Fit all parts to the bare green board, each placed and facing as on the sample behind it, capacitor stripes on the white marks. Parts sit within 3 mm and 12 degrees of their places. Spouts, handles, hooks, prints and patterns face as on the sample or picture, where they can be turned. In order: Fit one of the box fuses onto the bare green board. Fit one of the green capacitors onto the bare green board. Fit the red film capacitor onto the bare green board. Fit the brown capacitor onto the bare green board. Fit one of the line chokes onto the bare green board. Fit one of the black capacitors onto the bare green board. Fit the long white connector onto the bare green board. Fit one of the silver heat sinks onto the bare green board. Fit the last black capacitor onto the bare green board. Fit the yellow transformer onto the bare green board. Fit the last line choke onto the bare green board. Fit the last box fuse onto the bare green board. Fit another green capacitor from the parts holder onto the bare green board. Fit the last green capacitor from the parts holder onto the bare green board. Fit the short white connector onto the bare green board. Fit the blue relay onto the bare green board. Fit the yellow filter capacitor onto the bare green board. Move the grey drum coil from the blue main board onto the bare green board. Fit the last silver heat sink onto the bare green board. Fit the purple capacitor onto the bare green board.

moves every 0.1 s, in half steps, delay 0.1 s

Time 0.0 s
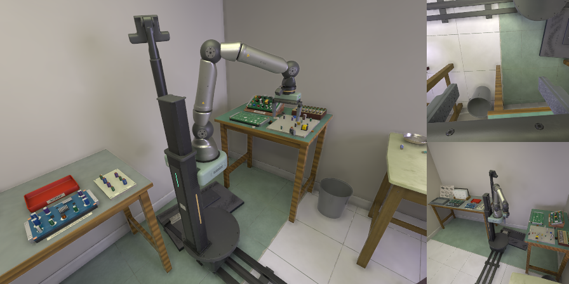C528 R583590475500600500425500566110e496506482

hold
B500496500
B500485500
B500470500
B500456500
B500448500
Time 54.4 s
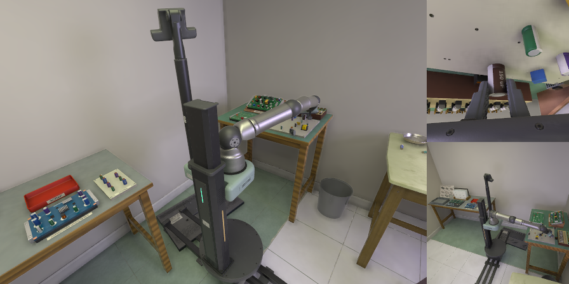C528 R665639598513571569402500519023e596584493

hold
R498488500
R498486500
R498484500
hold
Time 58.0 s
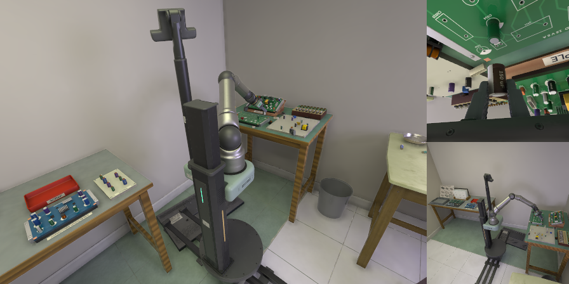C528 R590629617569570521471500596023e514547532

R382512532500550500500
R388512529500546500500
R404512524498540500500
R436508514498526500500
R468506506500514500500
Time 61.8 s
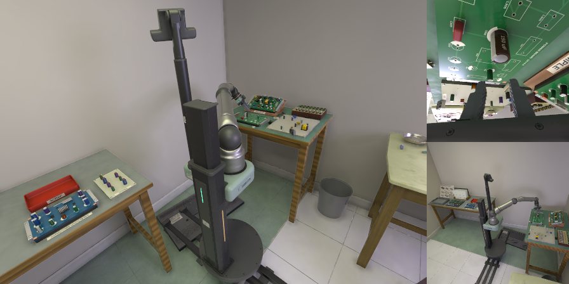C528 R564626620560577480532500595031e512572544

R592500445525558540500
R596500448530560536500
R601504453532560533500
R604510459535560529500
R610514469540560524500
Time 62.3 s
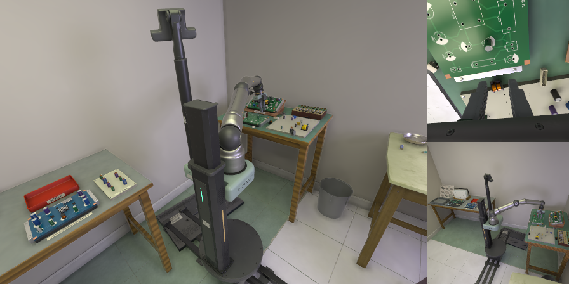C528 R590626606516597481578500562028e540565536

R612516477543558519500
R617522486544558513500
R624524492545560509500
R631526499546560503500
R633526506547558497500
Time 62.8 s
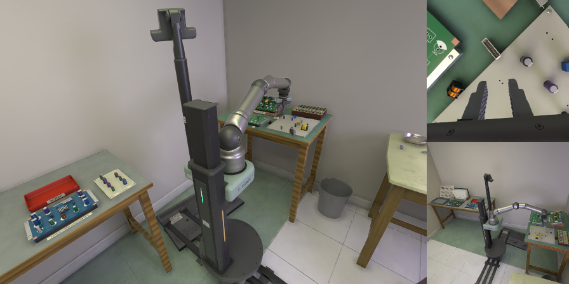C528 R622631600498598519600500509028e562561523

R636524514547558491500
R639524517545560487500
R635522520542556482500
R620518522534550480500
R584514519523534484500
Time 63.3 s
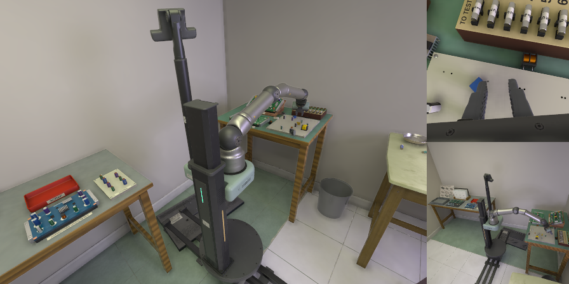C528 R660637603527580553588501453028e575571517

R544510513513518488500
R517502505505508493500
hold
hold
hold
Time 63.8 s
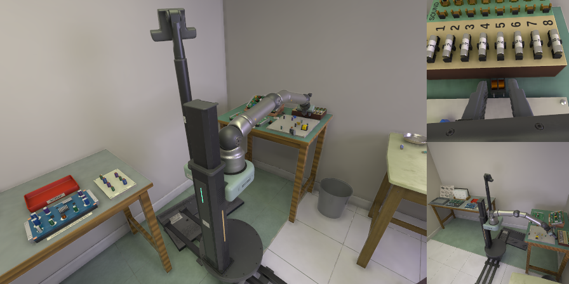C528 R673639605543571556579501438028e577580518

hold
R500514502
R501524504498502500500
R502526502
R500516502
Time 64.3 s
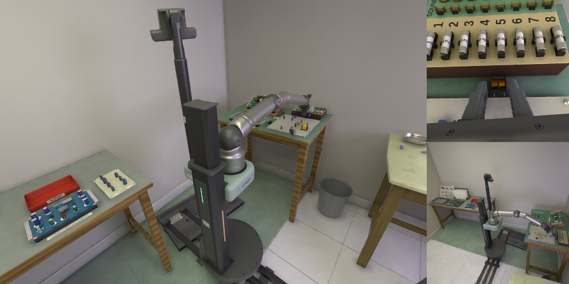C528 R673642605544571555578500438028e577582518

R500508500
R500504500
hold
R500500500500500500472
hold
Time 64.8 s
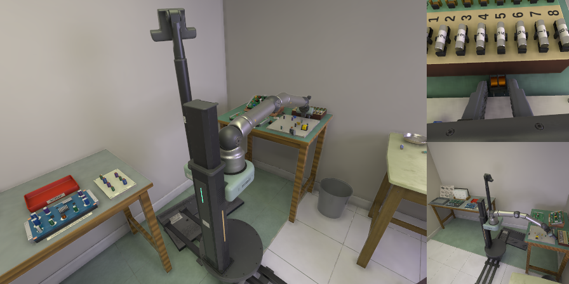C528 R673645605544571555578500438028e578584519

hold
hold
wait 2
R500484500
R500464500
R498444500
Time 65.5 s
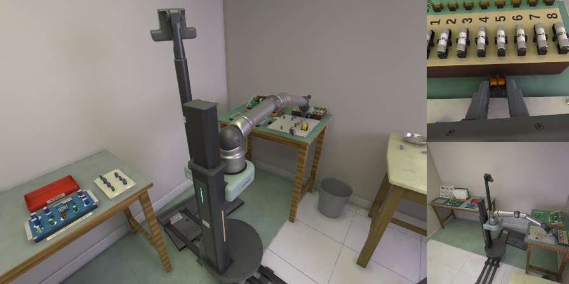C528 R673642605544571555578500438023e577583519

R500432500
R498430500
R496438497500496500500
R476460489500484500500
R454482477500470500500
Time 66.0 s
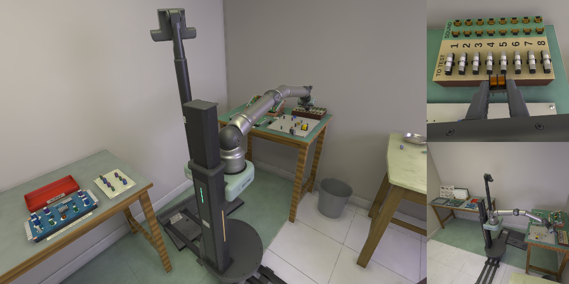C528 R672625605542571556580500440023e576575517

R421496466500452502500
R398506458500436502500
R385512455500428502500
R383520455500428502500
R383530453500428502500
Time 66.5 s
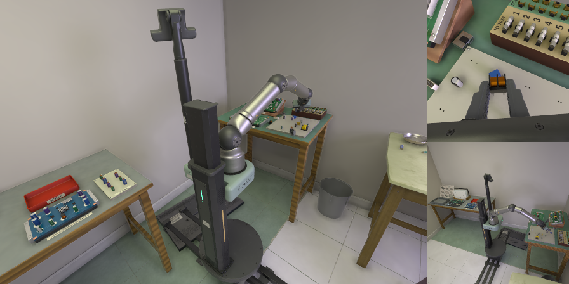C528 R646626595508572569599499489023e577552501

R385534451500428502500
R385538451500428502500
R387540451500428502500
R393538453500432502500e516514489
R406532459500438502500
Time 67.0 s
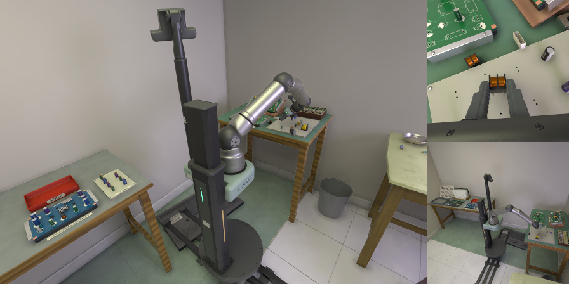C528 R614635582463571559584499554023e581548491

R435524469500458502500
R465518483498476502500
R487510493
R498504500
hold
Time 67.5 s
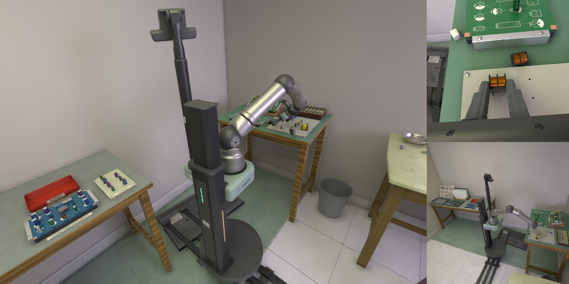C528 R602640576447571546566500575023e583550491

hold
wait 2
R500504498
R500506498
R500508498
R500506500
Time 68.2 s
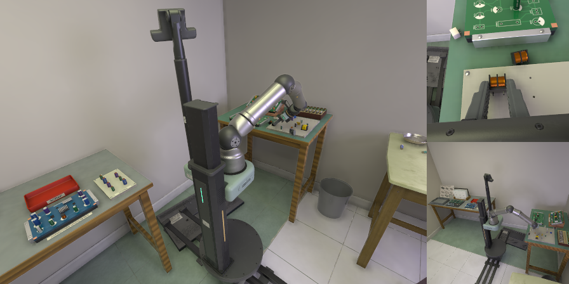C528 R602641576447571546566500575023e583551491

hold
hold
R500500500500500500510
R500500500500500500507
hold
hold
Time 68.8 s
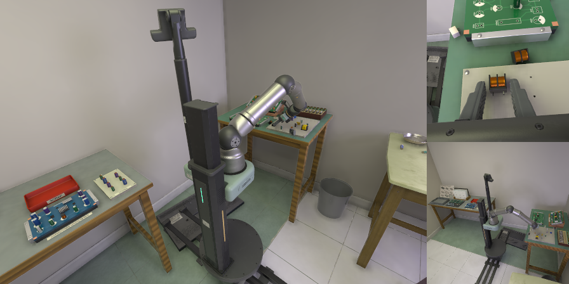C528 R602642576447571546566500575031e583551491

hold
hold
R500486498500496500500
R499472496500492500500
R490464490500476500500
R483464482500456500500
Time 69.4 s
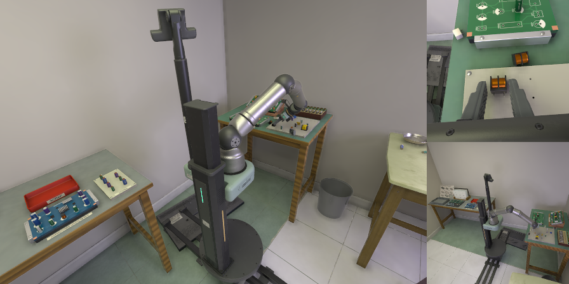C528 R602638576446571545564500577030e583550491

R480478476500440500500
R477492473500428500504
R476500475500426502500
R478500475500426502500
R482500478500424500500
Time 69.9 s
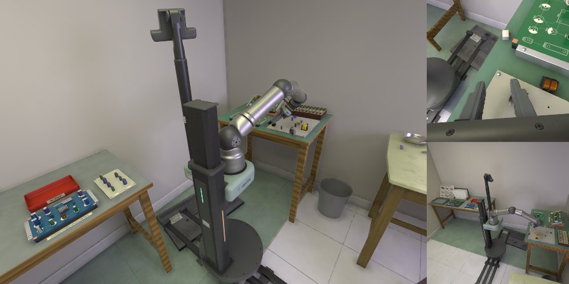C528 R596633569430571508512500599034e583559500

R483500482500424500500
R485502485500424500500
R490502490498428500500
R495502495498446500500
R496502497500464500500
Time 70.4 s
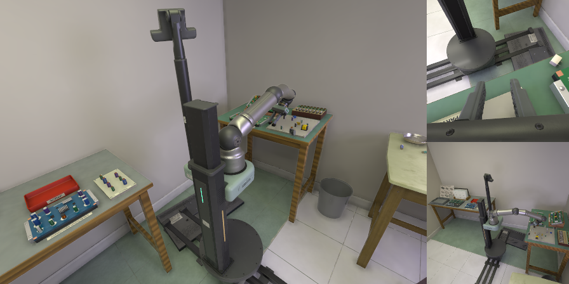C528 R592633564442571460443500582034e576571515

R498502498500472500500e467500532
R498504500500474500500e448494545
R498502502500474500500e445496542
R502500500500466498500e447500541
R503502505500452500500
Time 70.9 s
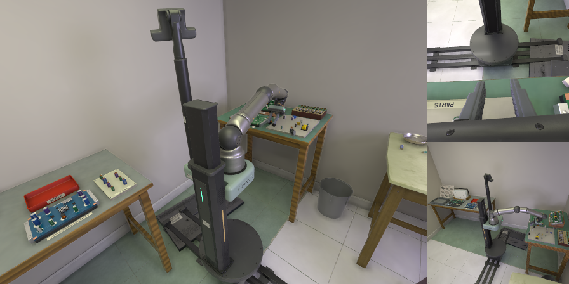C528 R592634564456571445422500562034e566571525

R504504509500438500500e450502535
R510506512500430500500e448492528
R511506518500426498500e442478523
R514506521500426498500e442468517
R516504523498426500500
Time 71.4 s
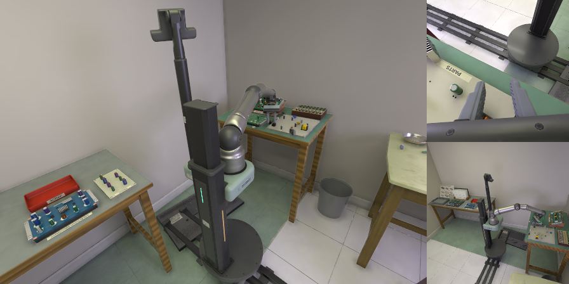C528 R594635567494571430400500508034e551570533

R519506526500424500500
R521506529500426500500
R520502531500430500500
R519504528500438500500
R511502518502458498500
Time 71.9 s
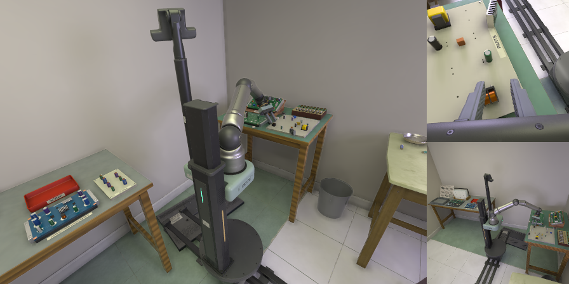C528 R599636574541571443419499441034e539558534

R506502511502478500500
R503500505500492500500
hold
hold
R500504498
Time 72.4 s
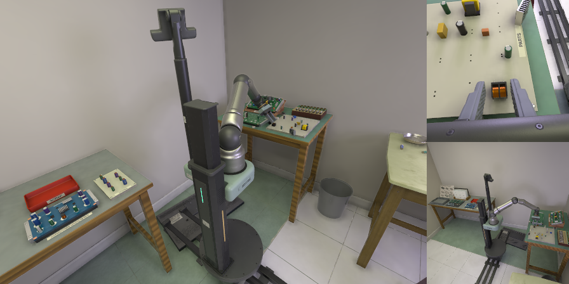C528 R601637577553571453434500425034e536553532

R500520498
R500534498
R500532498
R500520498
hold
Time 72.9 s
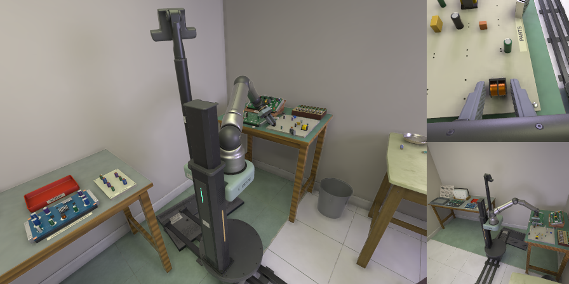C528 R601642577553571453434500425034e537556533

R500502502
R500500502502500500466
hold
hold
hold
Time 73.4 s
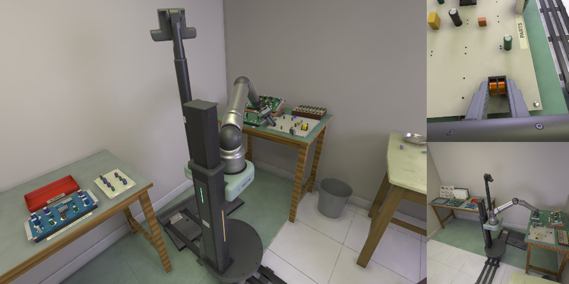C528 R601643577552571453433500425023e537556533

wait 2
R495482507503506505500
R486464520508514510500
R472448541521530518500
R457440563533544527500
R450450576543550531500
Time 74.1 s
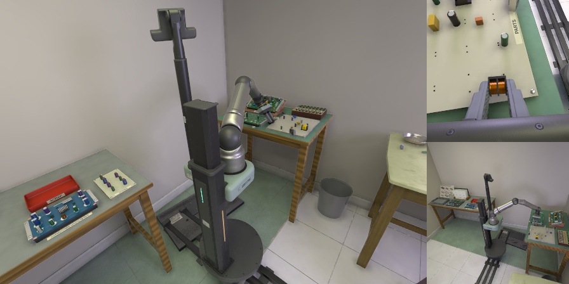C528 R597636582541579454425501434023e539556532

R447466581548554528500
R445484583553556523500
R445496583556556517500
R445500583557556511500
R445500583558556507500
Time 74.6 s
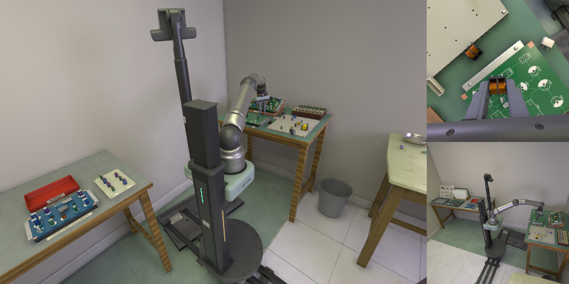C528 R583628604504599486402501480023e546556530

R443500583557556499500
R443502585556556493500
R443510585556556486500
R447518581553556480500
R448526577550552475500
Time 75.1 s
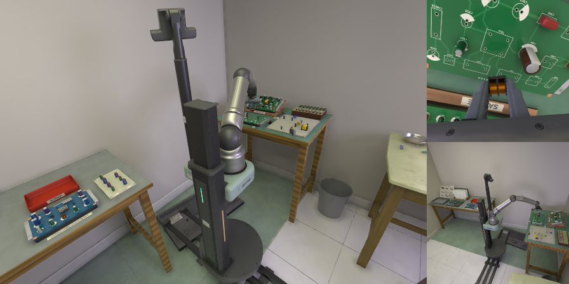C528 R568629627513592536406501534023e533543526

R452532570544548474500e348554550
R463526552531534480500
R478520530519518485500
R491512513510508492500
hold
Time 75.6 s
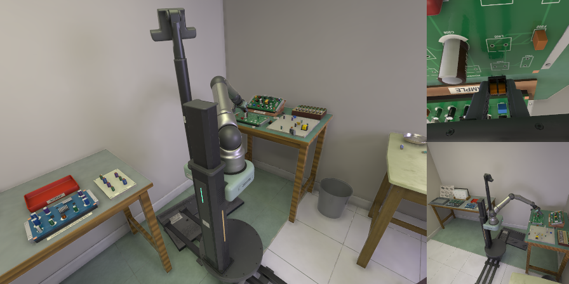C528 R558636643546571553424500565023e501555536

hold
R500500500
hold
R500508500
R500514500
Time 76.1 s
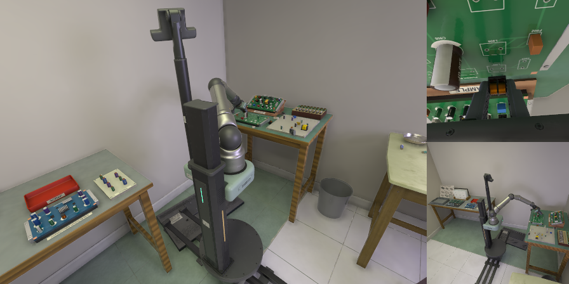C528 R557637644547570553425500566023e499556537

R500514500
R500510500
R500506500
hold
hold
